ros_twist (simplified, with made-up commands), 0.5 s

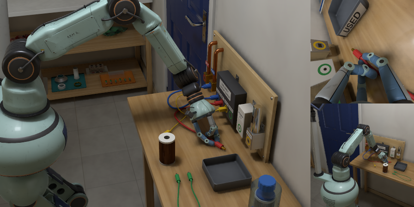R 552 -272 17, 15 -68 -72, -15 70 -70, 15, tips 0 26 111, 10 3 149, -10 3 149. Base. Camera -37 -1307 920, 28 80 -53, 93 -35 -3

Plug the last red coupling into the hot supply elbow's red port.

twist: {linear: {x: 0.000, y: 0.000, z: 0.004}, angular: {x: 0.00, y: 0.00, z: 0.00}}
gripper: {position: 0.000}
thumb: {thumb_x: 0.000, thumb_y: 0.000, thumb_z: 0.000}
index: {index_x: -0.002, index_y: 0.002, index_z: 0.000}
middle: {middle_x: 0.000, middle_y: 0.000, middle_z: 0.000}
cmd_vel: {linear: {x: 0.000, y: 0.000}, angular: {z: 0.000}}
